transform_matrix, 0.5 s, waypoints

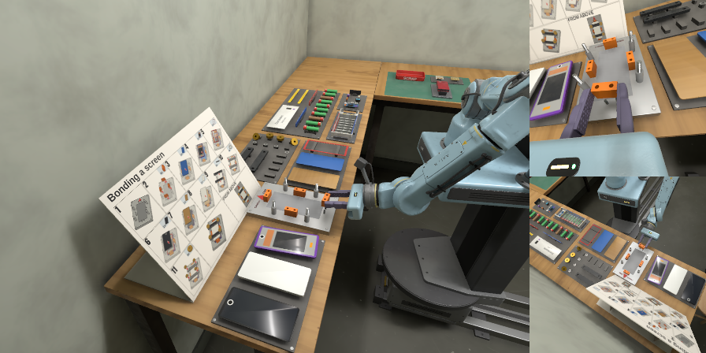R 522 338 59, 95 -18 -25, -19 -98 -1, 35. Base. Camera 582 1012 619, 15 -79 -60, -99 -17 -3
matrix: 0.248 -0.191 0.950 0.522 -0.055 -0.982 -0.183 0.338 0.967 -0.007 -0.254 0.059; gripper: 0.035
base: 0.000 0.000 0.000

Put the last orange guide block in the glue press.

matrix: 0.248 -0.188 0.950 0.521 -0.055 -0.982 -0.180 0.339 0.967 -0.007 -0.254 0.046; gripper: 0.027
